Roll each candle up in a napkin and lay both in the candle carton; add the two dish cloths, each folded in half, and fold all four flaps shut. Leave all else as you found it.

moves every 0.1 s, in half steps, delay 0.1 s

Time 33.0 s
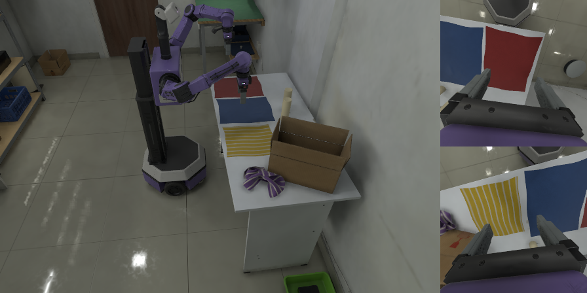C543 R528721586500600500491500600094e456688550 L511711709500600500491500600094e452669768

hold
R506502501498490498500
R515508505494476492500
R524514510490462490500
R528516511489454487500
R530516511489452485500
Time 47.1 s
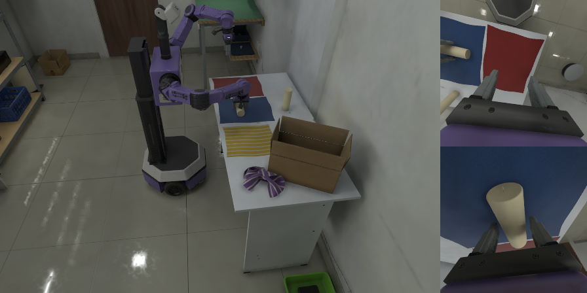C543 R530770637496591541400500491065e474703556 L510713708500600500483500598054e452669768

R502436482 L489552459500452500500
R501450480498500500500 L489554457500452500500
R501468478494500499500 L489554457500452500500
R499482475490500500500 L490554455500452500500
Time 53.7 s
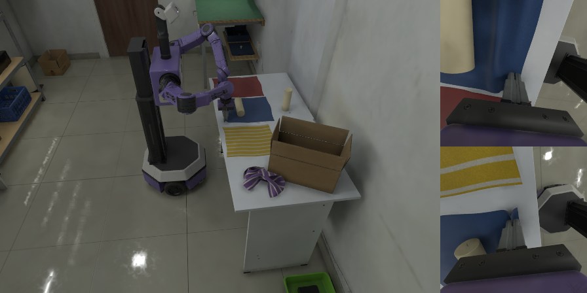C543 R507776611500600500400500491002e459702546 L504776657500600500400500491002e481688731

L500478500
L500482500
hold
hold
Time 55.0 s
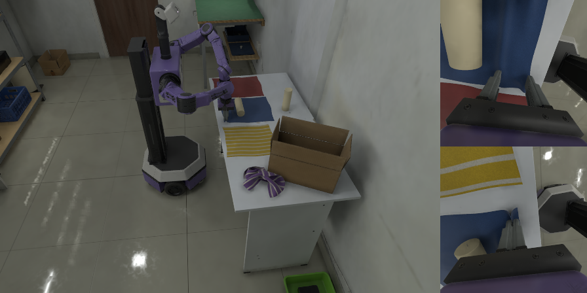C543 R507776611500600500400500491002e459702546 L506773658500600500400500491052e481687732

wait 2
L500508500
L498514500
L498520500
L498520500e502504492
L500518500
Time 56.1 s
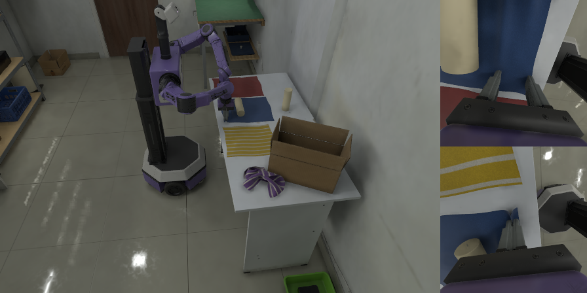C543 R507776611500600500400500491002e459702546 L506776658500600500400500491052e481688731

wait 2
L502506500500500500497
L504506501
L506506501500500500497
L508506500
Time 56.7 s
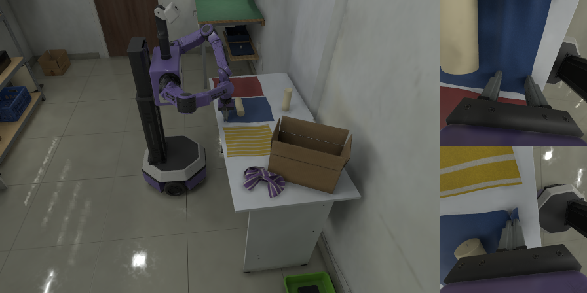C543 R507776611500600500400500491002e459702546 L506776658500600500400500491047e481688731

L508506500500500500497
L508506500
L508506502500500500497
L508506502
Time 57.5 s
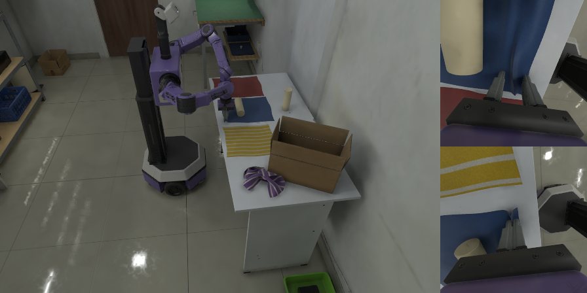C543 R507776611500600500400500491002e459702546 L508776658500600500400500491035e482689731

L502506500500500500497
hold
L502506500500500500497
hold
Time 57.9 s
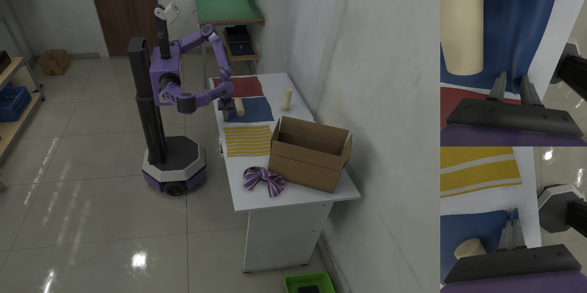C543 R507776611500600500400500491002e459702546 L508776658500600500400500491030e482689731

L500506500500500500497
hold
L500506500500500500497
hold
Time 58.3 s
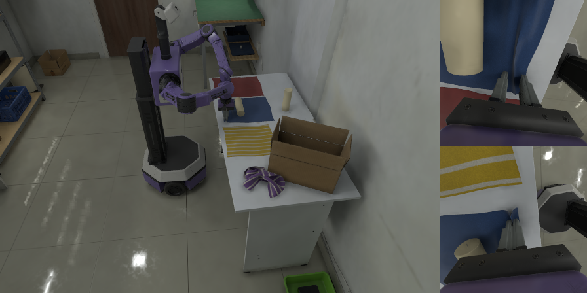C543 R507776611500600500400500491002e459702546 L508776658500600500400500491024e482689731

L502506500502500500497
L502506500502500500490
L502506500500500500490
L500506500500500500493
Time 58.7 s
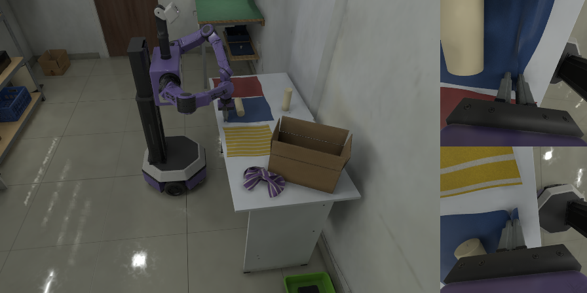C543 R507776611500600500400500491002e459702546 L508776658500600500400500491013e482689730

L500506502500500500494
hold
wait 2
R502488500 L502492500
R504474501 L504478501
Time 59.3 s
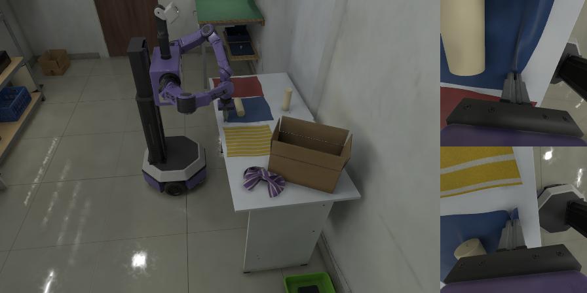C543 R507776611500600500400500491002e459702546 L508776658500600500400500491004e482689730

R508460502 L508464500500500500495
R510454502 L508458500
R512456503 L510458500
R518458504 L515462499498500500500
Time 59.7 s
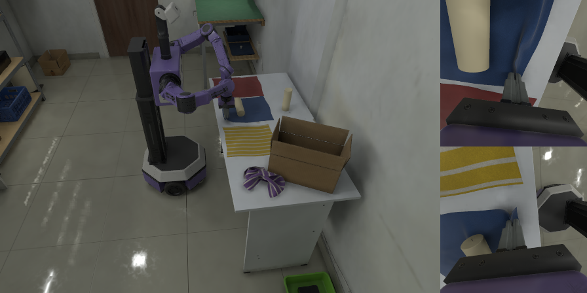C543 R508772612500600501400500491002e458700546 L509772658500600500400500491002e481687731

R522460503 L518464500
R528458504 L520468501498500500500
R534460504 L522470503496500499500
R538464505 L524472501
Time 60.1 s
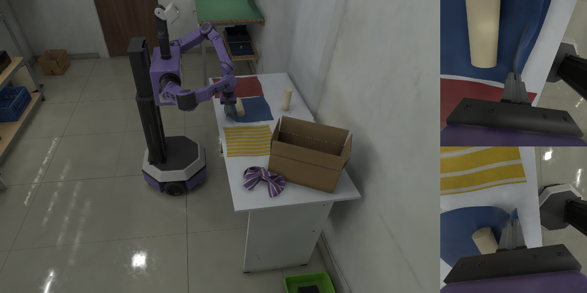C543 R511765612500600500400500491002e459697547 L511766658500600499400500491002e480685732

R540470505 L526476502496500499500
R540478505 L528482502
R540486503 L528488502496500499500
R542492503 L528494502
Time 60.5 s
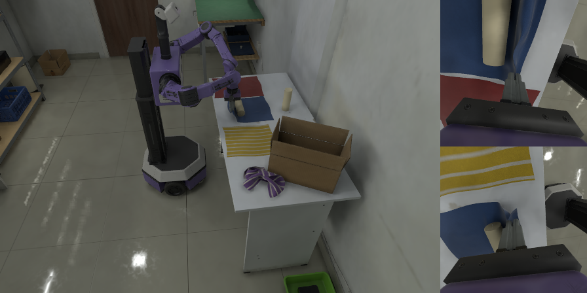C543 R517760613500600500400500491002e462694550 L515762658500600497400500491002e480685732

R542498503 L529496500496500499500
R544500504 L530498503496500499500
R544502504 L531498501496500499500
R546502504 L532498503496500499500
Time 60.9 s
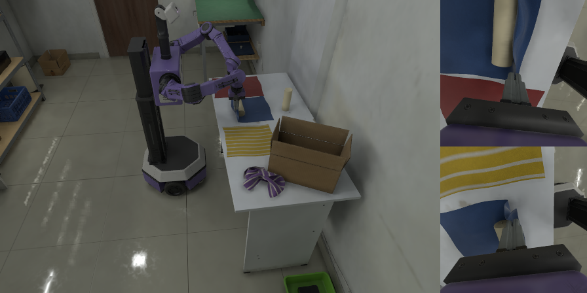C543 R524759613500600500400500491002e466692554 L520761658501600495400500491002e480686732

R546502504 L532498503496500499500
R548502505 L534498504496500499500
R550504505 L534498504496500499500
R548504505 L534498504496500499500
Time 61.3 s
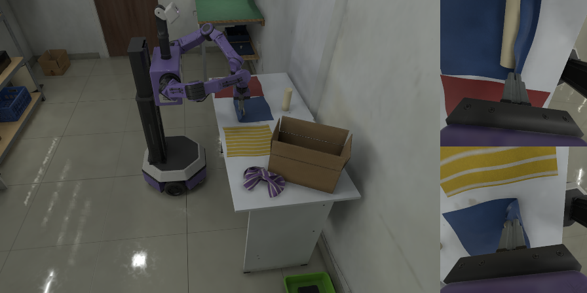C543 R531759614500600500400500491002e470691558 L525761659501600493400500491002e481688732

R536504504 L524500503
hold
R508500500 L506500501
hold
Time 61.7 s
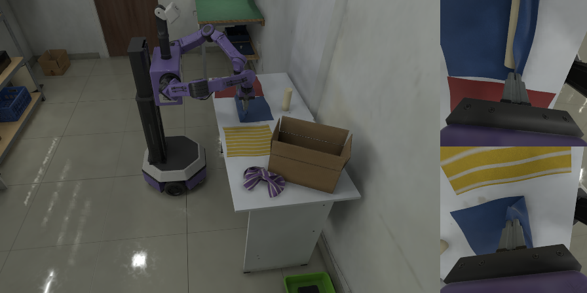C543 R537760615500600500400500491002e474691561 L529761659501600492400500491002e482689732

hold
hold
hold
hold
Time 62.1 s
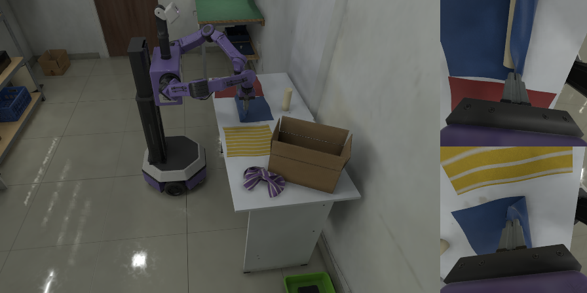C543 R538760614500600500400500491002e474691561 L529761659501600492400500491002e482689732

hold
hold
hold
hold
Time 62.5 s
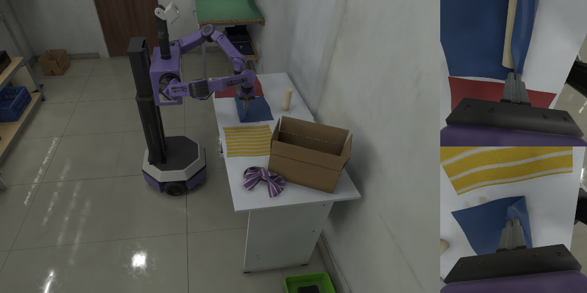C543 R538760614500600500400500491002e474691561 L529761659501600492400500491002e482689732

R502500500 L502500500
R512500503 L512500501498500502500
R526502504 L526502502496500501500
R536504504 L536502502
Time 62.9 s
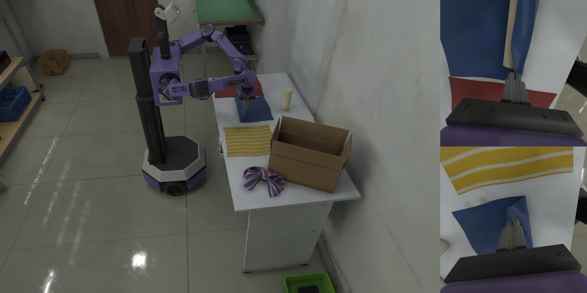C543 R538760614500600501400500491002e474691562 L530761659501600491400500491002e482690732

R540506505 L540504503494500499500
R540508503 L540506503494500499500
R538508503 L538508505494500499500
R536510502 L538508505494500499500
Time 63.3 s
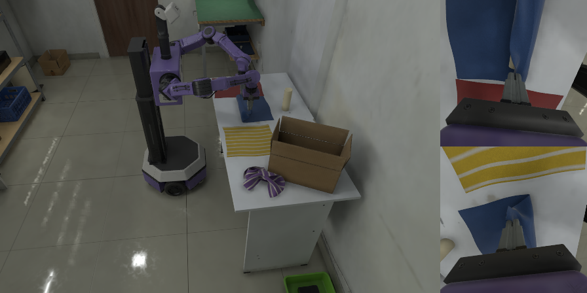C543 R544761615500600500400500491002e478691565 L536761660501599488400500491002e483692731

R536512504 L538510505
R536516504 L540514503494500499500
R538520505 L538518503
R534526502 L536522504494500499500
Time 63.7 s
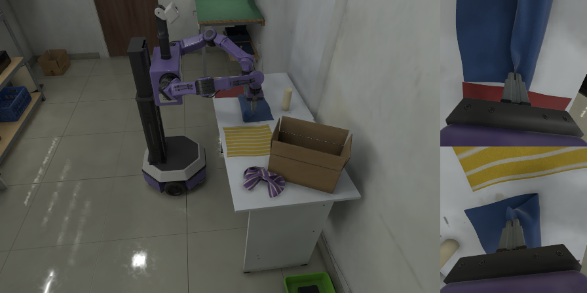C543 R550763616500600500400500491002e481692569 L542763660501599486400500491002e485696729

R528530502 L528528502494500499500
R516534502 L518530502
R506534501 L506534499
R500538500 L500536500
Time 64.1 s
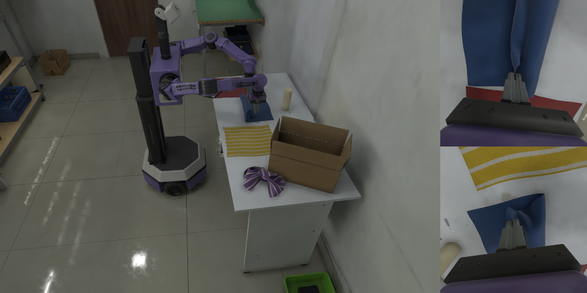C543 R554768616500600500400500491002e485695572 L547767661501598483400500491002e486700728

R496538499 L496538499
R496530499 L496528499
hold
L498506500
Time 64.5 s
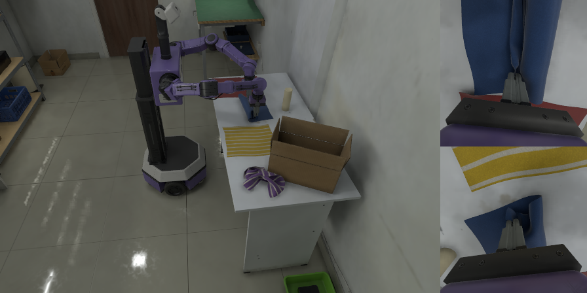C543 R554773616500600500400500491002e485697572 L546773661501598483400500491002e487703728

hold
hold
hold
R502502500500500500518 L504504501500500500518
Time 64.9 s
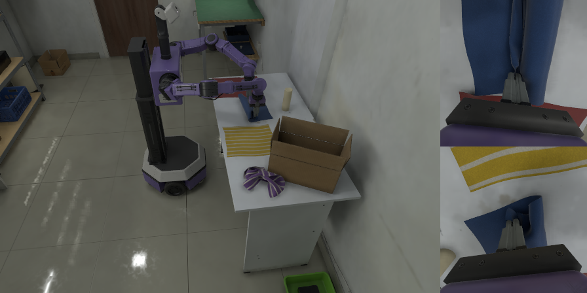C543 R554773616500600500400500491002e486697572 L546773661501598483400500491002e487703728

R504504501 L508506502
R506504501 L512506501
R506502501 L512502501
R506494501 L510494500
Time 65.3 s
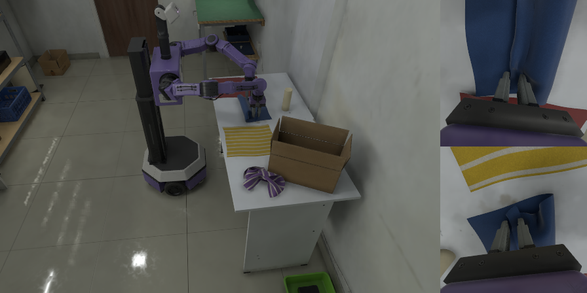C543 R555774616500600500400500491020e486698572 L547774661501598483400500491020e487704728

R504486501 L508486502
R502472500 L505472503
R500458500 L503458507
R496440499 L495438515e489458514
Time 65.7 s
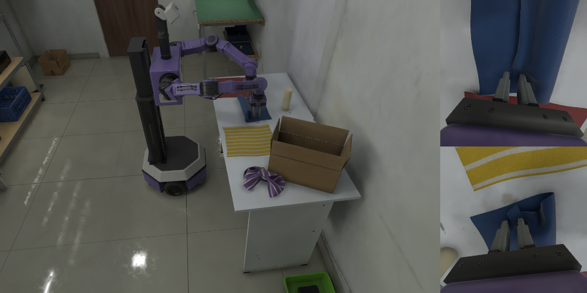C543 R555772616500600500400500491020e486697573 L549772661501598482400500491020e487704727

R490424500 L486422527
R481416504 L473414547
R474418506 L462418557
R478442507 L466442550
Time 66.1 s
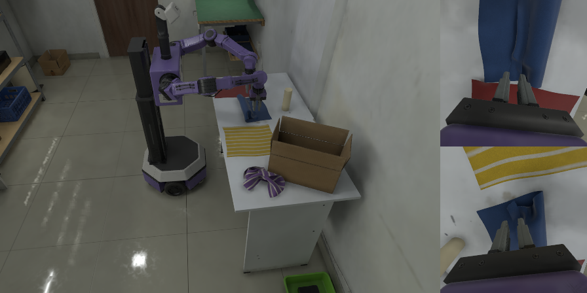C543 R554760616500600501400500491020e484693572 L546760665502598483400500491020e485697731

R487466505
hold
L498498502
hold
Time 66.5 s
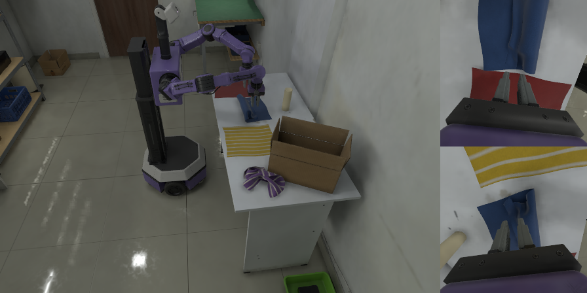C543 R551755617500600500400500491020e481689571 L543755670502598482400500491020e482691738

hold
R495500505494490492540 L486494524504500501530
R490500508487480485540 L475490546506500501500
R485502513481470477540 L465486566508500500500
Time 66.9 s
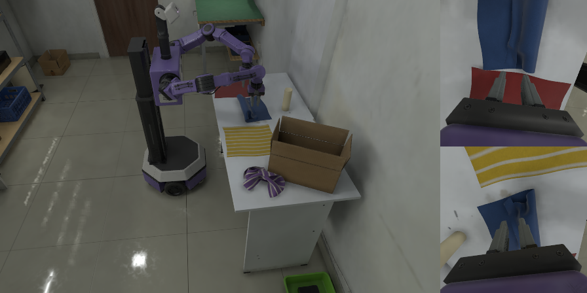C543 R551755617501600499401501489040e481689571 L542754672501599483400500491048e482691739

R480498516479466475530 L459484573508500500500
R482500516480464473500 L456484574508500500500
R482500514480466473500 L457488572508500502500
R485502513479466475500 L457490570510500502500
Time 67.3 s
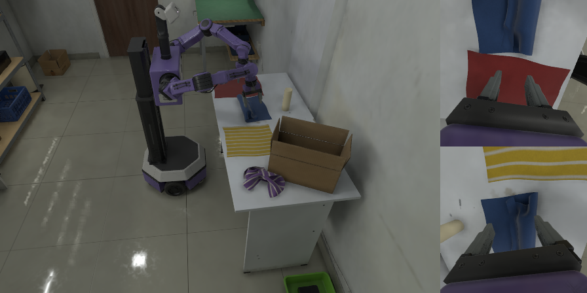C543 R548755619516598490405513471085e479687570 L536752683502599487400501491050e478686748

R484500515479466475500e480478496 L459490571510500502500
R486500515479464475500e482478498 L457490570510500502500
R486500517480464473500 L457492570510500502500
R486502517480466473500 L458492568510500502500
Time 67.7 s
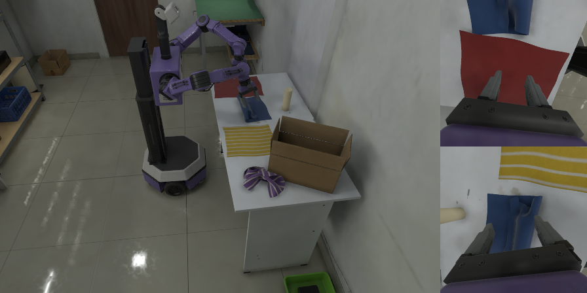C543 R546755621532593484415521452085e476684569 L529750694501600492400501491050e473683757

R486502517479466475500 L458494566510500502500
R486502517479466475500 L459494564508500502500
R488502518479466475500 L459496564508500502500
R488500518481466475500 L459498564508500502500
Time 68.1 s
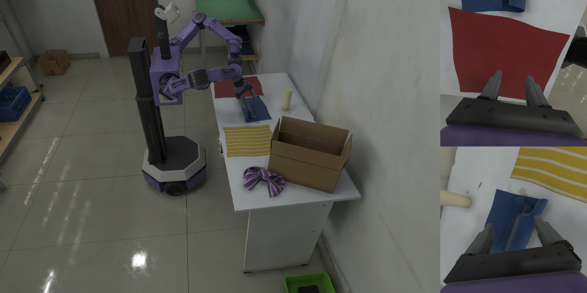C543 R544755624548585481429526435085e473681569 L523749704501600496400500491050e467680765

R488500518481466475500 L459500562
R488500518481466475500 L460500561
R490502518480464473500 L460502561
R489504520480464473500 L458502558502500500500e451500544
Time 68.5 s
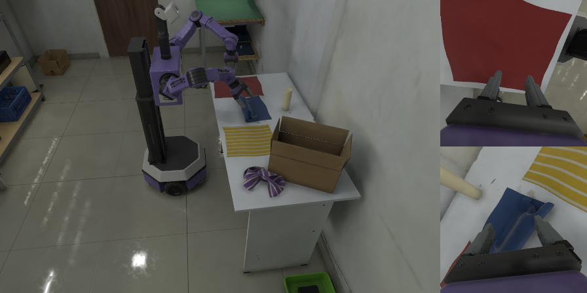C543 R542755627563576483446527420085e472679569 L517749714500600499400500491050e460680773

R489504520480464473500 L458504558
R489504520480466473500 L459504556
R490506518479466475500 L459504556
R489506520479466475500 L459506554
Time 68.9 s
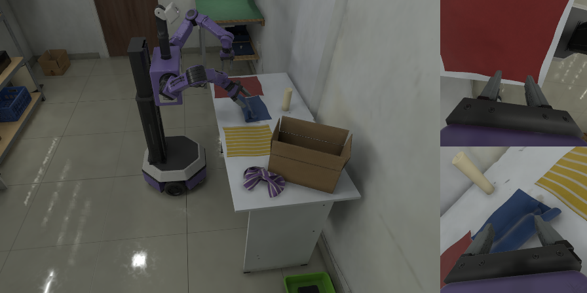C543 R541756630576564489467524409085e471677570 L510750723501600500400501491050e452680780

R489506520479466475500 L459508554
R489506522480466473500 L459510554
R489508522480466473500 L459510554
R489508522480466473500 L459512552
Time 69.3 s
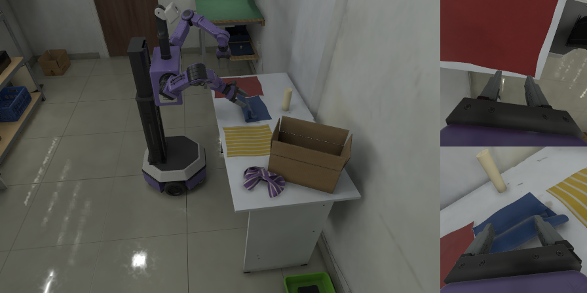C543 R539757633586552497487516402085e472676572 L504751731500600500400500491050e444683787

R489510522479466475500e513494523 L459512552
R489510522479464475500e515496526 L458514550
R489510522481466475500 L461514546
R490506516487476483500 L472510533e468538525
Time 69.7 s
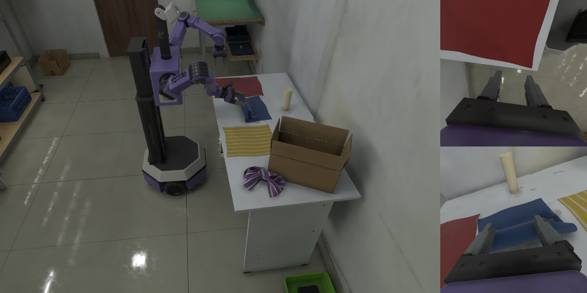C543 R537758637591539509507505400085e474676575 L497753740500600499400500491050e435689794

R494504509492486490500 L483506519
hold
hold
hold
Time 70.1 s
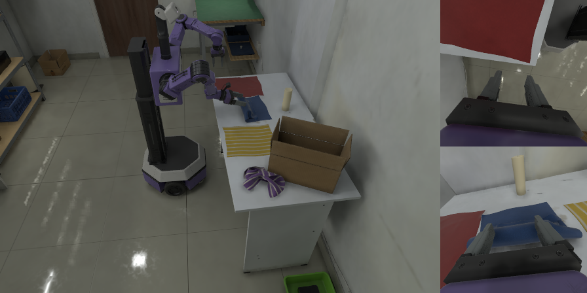C543 R537759638593534515516500401085e475676577 L494754743500600500400500491050e430694797

hold
R504508501
R508516502
R516516502
R524508503
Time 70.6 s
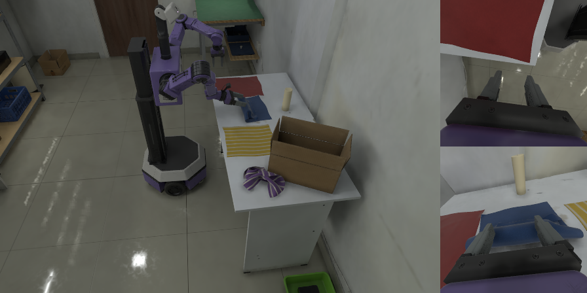C543 R537761638593534515516500401085e476676578 L494754743500600500400500491050e430694797

R530500505
R532496505
R534498506
R534498506
